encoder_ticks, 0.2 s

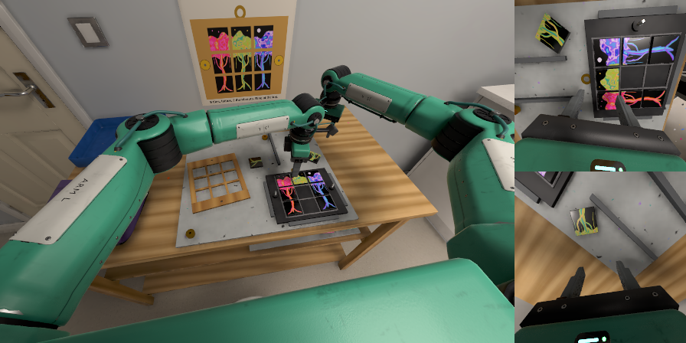R joints 84 44 -86 70 -93 89 -114, 713 -373 78, -1 1 -100, 64 76 0, 60. L joints 87 -12 -92 67 -93 88 -24, 548 -215 78, 0 0 -100, -97 24 0, 60. Torso joints 588. Base. Head -10 49. Camera 133 -16 556, 65 -11 -75, -17 -99 0
3007,2552,1070,2846,985,3058,750,60,3033,1911,1004,2814,989,3047,1774,60,588,0,0,2048,1938,2602

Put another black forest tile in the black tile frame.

3007,2552,1070,2847,985,3058,750,60,3038,1955,1000,2820,994,3042,1497,60,588,0,0,2048,1937,2603
